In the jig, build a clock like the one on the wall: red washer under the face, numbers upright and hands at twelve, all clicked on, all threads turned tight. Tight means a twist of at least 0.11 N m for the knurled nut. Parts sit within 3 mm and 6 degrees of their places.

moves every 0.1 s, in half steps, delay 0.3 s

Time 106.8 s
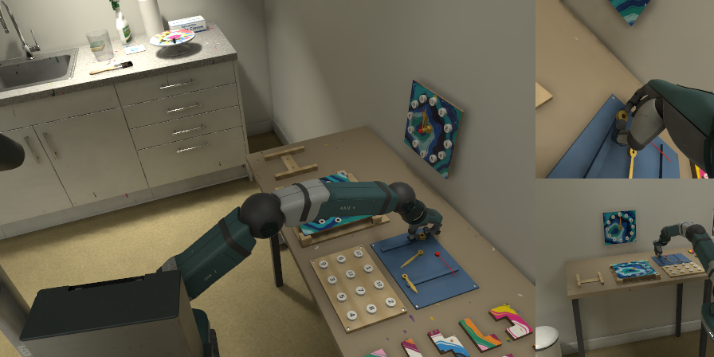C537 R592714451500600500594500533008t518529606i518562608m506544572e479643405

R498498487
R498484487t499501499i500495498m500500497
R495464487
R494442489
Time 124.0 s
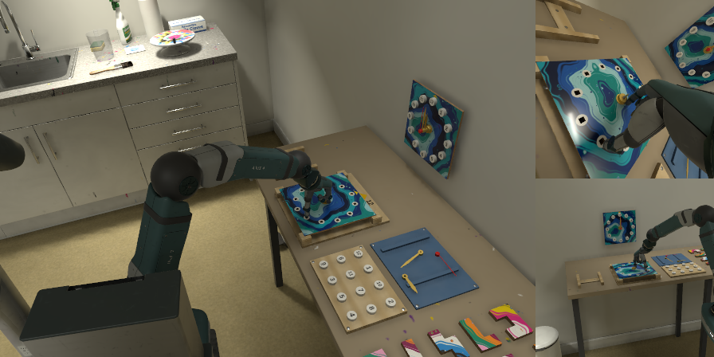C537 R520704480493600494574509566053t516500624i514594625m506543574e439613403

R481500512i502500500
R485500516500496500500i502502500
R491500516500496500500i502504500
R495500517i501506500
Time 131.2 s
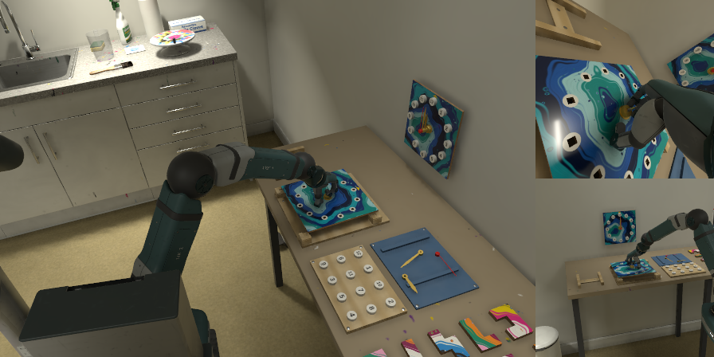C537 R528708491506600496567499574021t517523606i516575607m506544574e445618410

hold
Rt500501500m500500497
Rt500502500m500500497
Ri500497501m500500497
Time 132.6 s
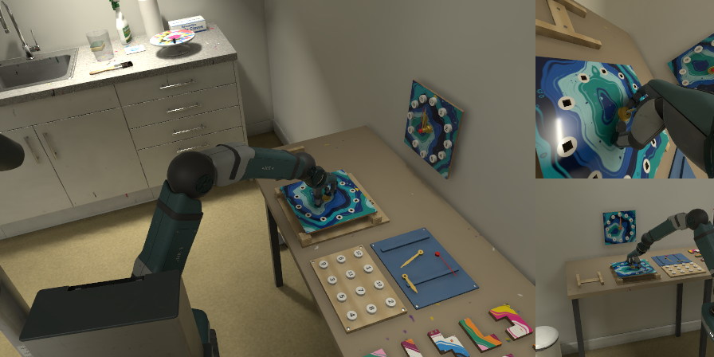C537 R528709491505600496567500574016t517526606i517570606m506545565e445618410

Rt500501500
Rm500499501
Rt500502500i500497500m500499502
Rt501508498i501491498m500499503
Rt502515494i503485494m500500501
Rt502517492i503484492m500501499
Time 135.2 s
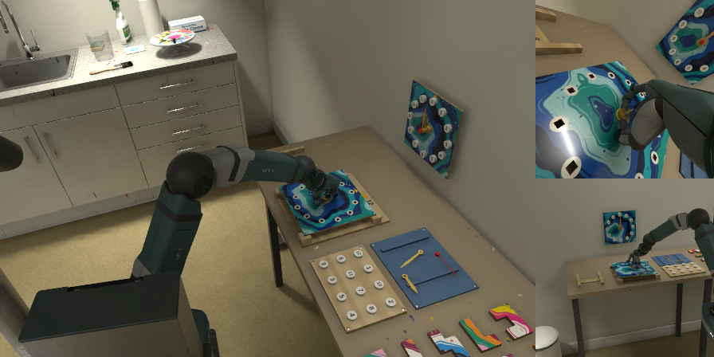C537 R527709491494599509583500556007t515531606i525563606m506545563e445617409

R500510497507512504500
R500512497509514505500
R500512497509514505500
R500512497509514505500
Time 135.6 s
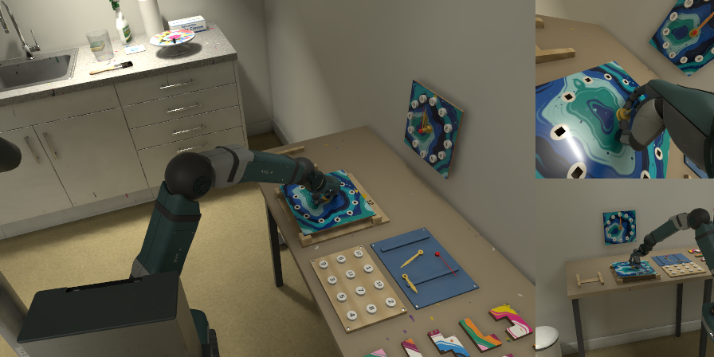C537 R527709491492598516588500548008t514532606i520564607m506545562e445617409

R500512497509514505500
R500512497510516507500t510520488i503483491
R500512497512516505500
R500512497511514502500
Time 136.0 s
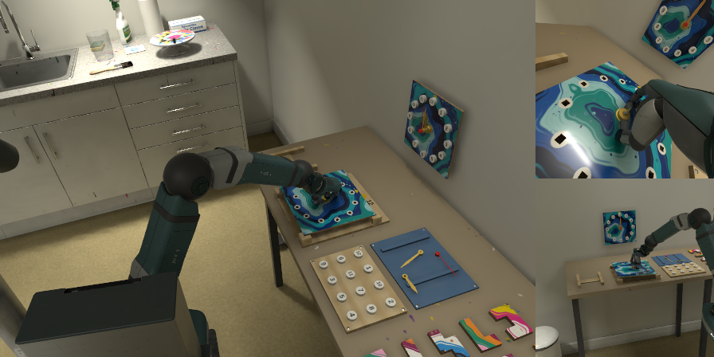C537 R527709491491597523592499540007t514532606i519564607m506545562e445617409

R499512499511514502500
R499512499512514505500
R499512499512514505500
R499512499510512504500
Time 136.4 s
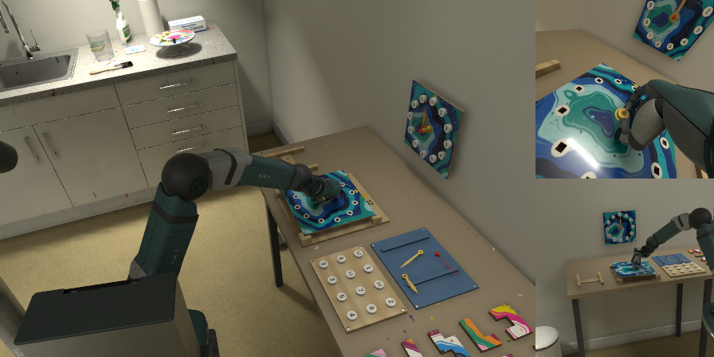C537 R527709491491594531595499531006t515533605i520564607m506545562e444617408

R499512499506508503500
hold
hold
R497502500500500500500
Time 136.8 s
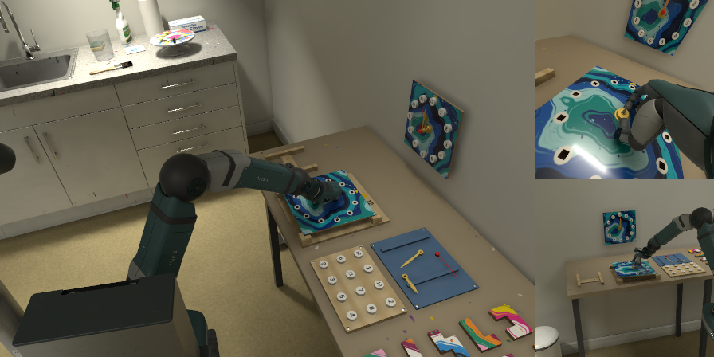C537 R527709491492592539597499524006t515533605i520564607m506545562e444617408

Rt509518490i502482490
hold
R499504499
Ri503484492
Rt506514494i502488495
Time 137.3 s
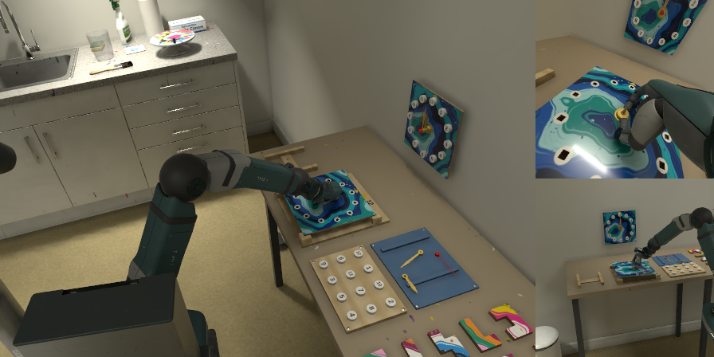C537 R527709491491592539597499524006t515533605i519564607m506545562e444616408

Rt502504499i501496499
Rt500499500i500501500
Rt500496501i500503500
Rt499493500i499506500m500500501
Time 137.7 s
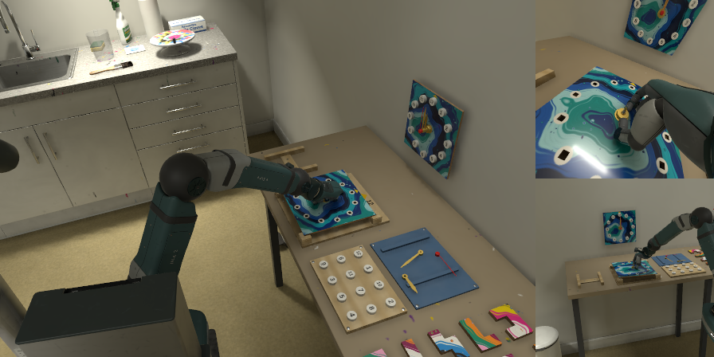C537 R527709491492592539597499524006t516533605i518563607m506545562e443616407

Rt501491502i499508501m500499505
Rt501491502i498508501m500498507
Rt502492503i499502501m500499509
Rt501493503
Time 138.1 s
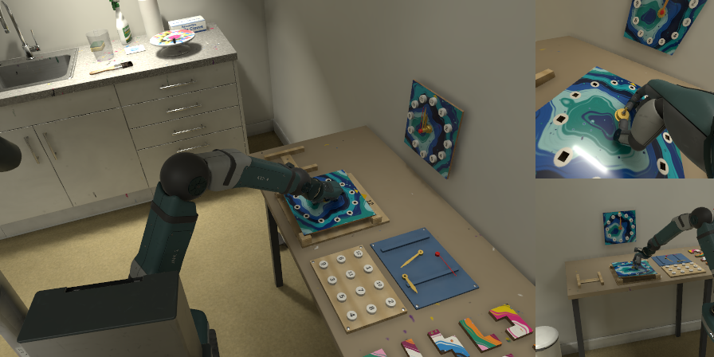C537 R527709491491592539597499523010t515530604i518565606m506545563e443616407

Rt500501501i500497500m500501504
Rt500509498i501492497m500501499
Rt501515496i502487495m500500497
hold
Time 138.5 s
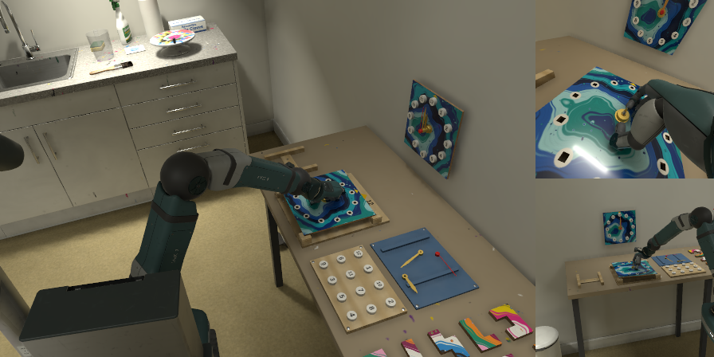C537 R527709491491592539597499523019t517523606i517571607m506543572e443616407

R497502497499498499500t499494502i499504502m500500503
R496506499494494497500t499492503i499506503
R499510499490488496500t499490503
R497510500486482492500t499490503
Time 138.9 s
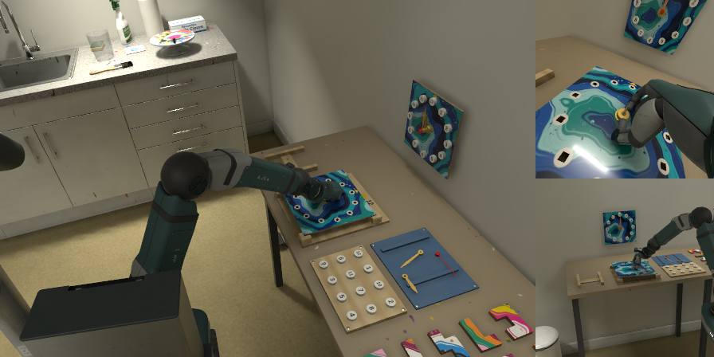C537 R527709491491592539597499523009t518530604i518566606m506544570e442616407

R496510502483478489500t498491503
R494510500481476491500i499503501
R494510500481476491500t497493503
R493510499481474491500
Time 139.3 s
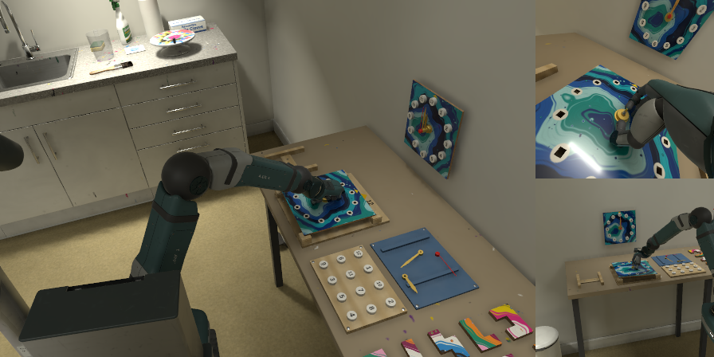C537 R527709491492594532595497531015t518526605i517569607m506544574e443616407

R494512500483474489500t496494502
R494512500483474489500t496495502i500499500
R494512500483474489500t495496502
R493512499483474489500t496498501i500498499
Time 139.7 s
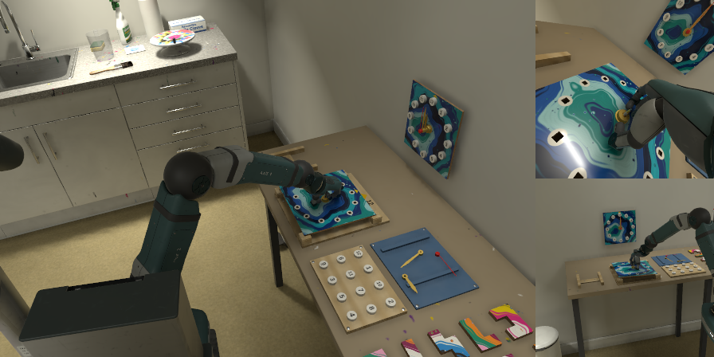C537 R527709491494598518588496548020t519523606i517572608m506544574e444617408

R493512499483474489500i500498500
R494510500484476491500t498501500
R494510500486478492500
Rt500503499i500499501
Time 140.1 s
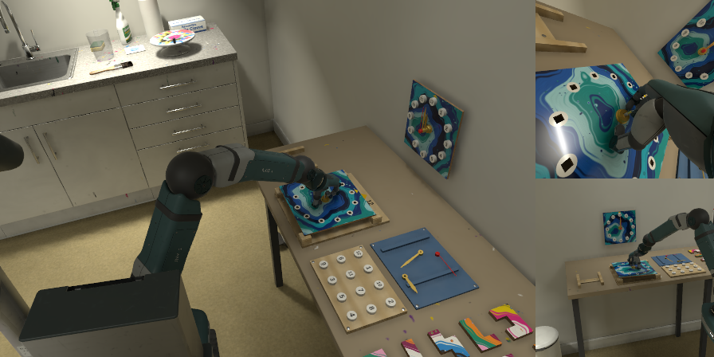C537 R527709491500600505577497564022t516520607i517571607m506544574e444617409

R492510500496494499500t501503500
Rt502503500
Rt502502500i500500502
Rt502504500i500496502
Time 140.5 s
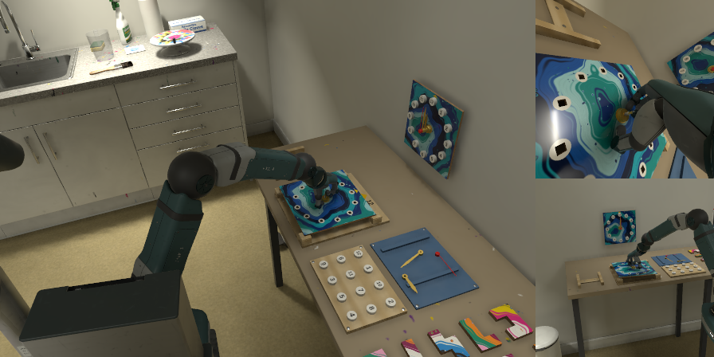C537 R528709491505600496567499574020t514521607i517570606m506544574e445618410

hold
Rt501504500
Rt501503500i501496501
Ri500496501
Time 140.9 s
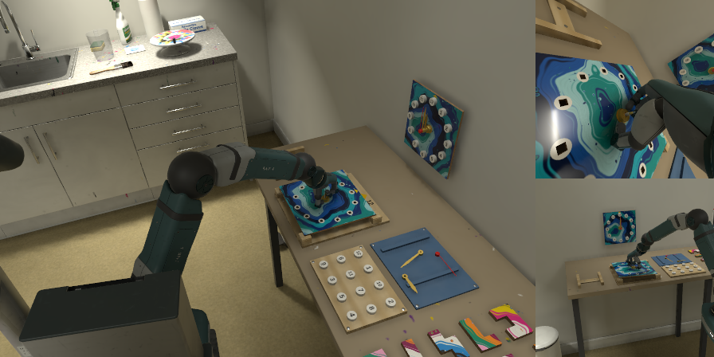C537 R528709491506600496566499575017t516524606i517569606m506544574e445618410

Rt500502500
Rt500498500i500501501
Rt500502499i500498500m500500499
Rt500503498i500497499m500500498
hold
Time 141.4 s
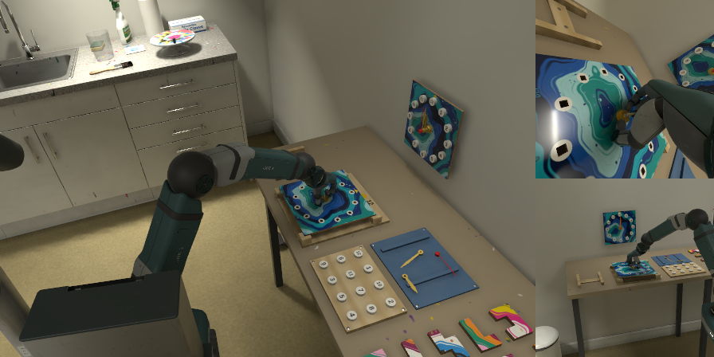C537 R528709491506600496566499575011t517528607i518565607m506544574e445618410

Rm500500498
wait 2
R496510496502506504500
R496510496506510505500
R496510496506512505500
R497510494506514508500
R497510494506514508500
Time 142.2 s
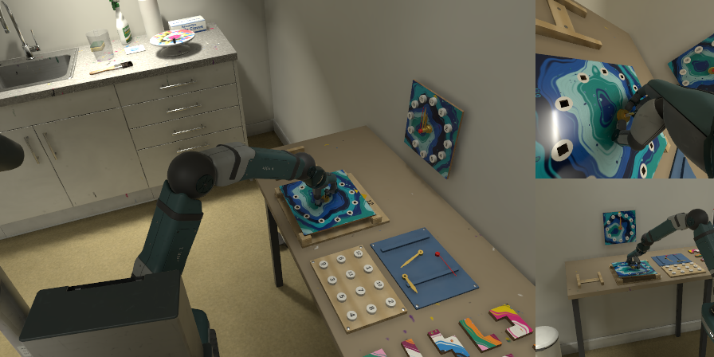C537 R528709491505600497567499574010t517529606i518565606m506544571e445618410

R497510494506514508500
R497510494506514508500
R497510494506514508500t502503499i501496501m500500499
R497508494507514507500
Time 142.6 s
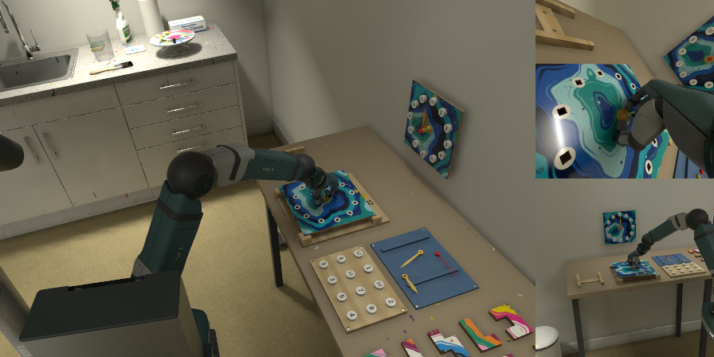C537 R527709491500600502574499567010t516529606i518565606m506544571e445618410

R497508494507514507500t502504499i500496501m500500499
R497510494507514507500t502505498i500495500m500500499
R497510494507514507500t502506498i500494499
R497510494507514507500
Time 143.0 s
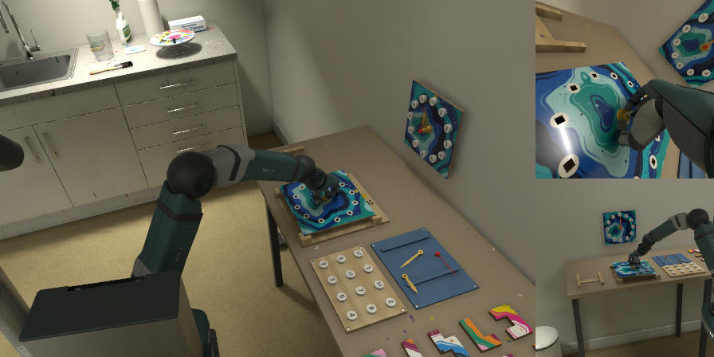C537 R527709491496600507581499559009t516529606i519563606m506544571e445618410

R497510494509514505500t503507497i501493498m500500499
R497512494509514505500
R497512494509514505500t503508496i501492497m500500498
R497512497509514505500
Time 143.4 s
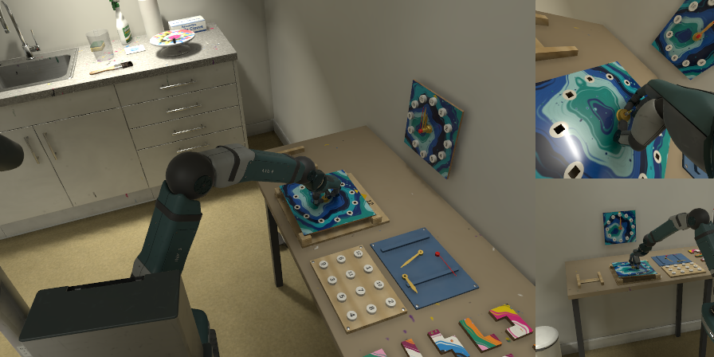C537 R527709491493599513586500551009t515530606i518563606m506544570e444617409

R497512497509514505500t503509497i501490497
R498512496510514504500
R498512496510514504500t505510496i502489496m500500499
R497512497510514504500
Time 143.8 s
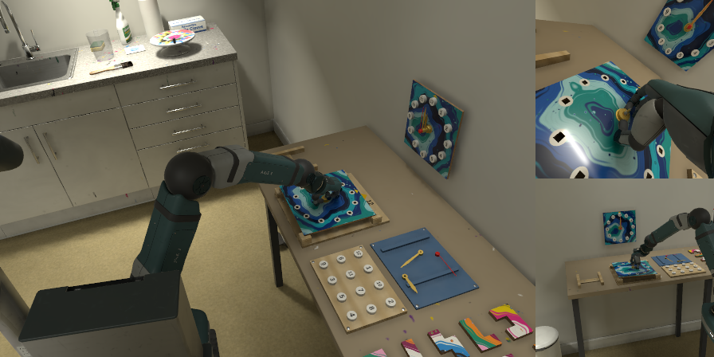C537 R527709491491597520590500543008t515530606i518564606m507544568e444617408

R496512496510514504500t504511496i502488495
R496512496510514504500
R496512496510514504500t504512496i502487494m500500499
R496514499510512504500t505513495
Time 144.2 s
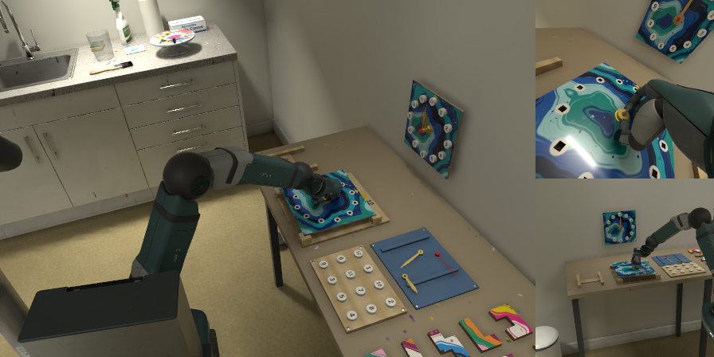C537 R527709491490595528594499534007t515531605i518563607m507544567e444616408

R496514499510512504500i503486493
R496514499507508504500
Rt505514494i503485492m500500499
hold
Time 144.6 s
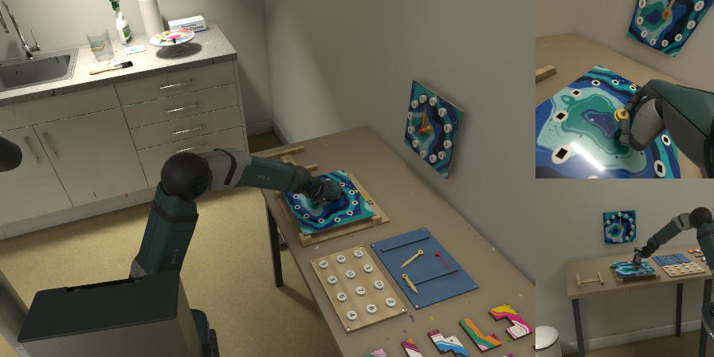C537 R527709491491593536597499526006t515532605i518562607m507544566e443616407

Rt504515493i501483490
hold
hold
Rt503517492i497482488m500501499
